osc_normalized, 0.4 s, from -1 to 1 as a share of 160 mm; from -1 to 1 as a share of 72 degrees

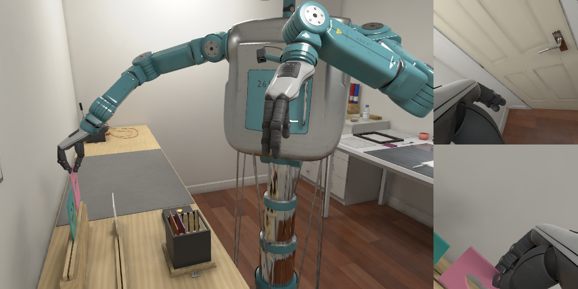R 381 -612 275, 4 -4 -100, 70 -71 5, 0, tips 15 40 124, 21 53 126, 4 53 125. L 526 108 489, 0 0 -100, -100 0 0, 96, tips 15 12 123, 21 -106 124, 4 -106 125. Base. Camera 1050 232 635, -87 -41 -28, -42 91 -1

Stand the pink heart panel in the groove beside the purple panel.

[-0.077, 0.378, 0.130, 0.000, 0.000, 0.000, 1.00, 0.000, 0.000, 0.000, 0.000, 0.000, 0.000, 0.000, 0.000, 0.000, 0.000, 0.000, 0.000, 0.000, 0.000, 0.000, -1.00, 0.000, 0.000, 0.000, 0.000, 0.000, 0.000, 0.000, 0.000, 0.000, 0.000, 0.000, 0.000]
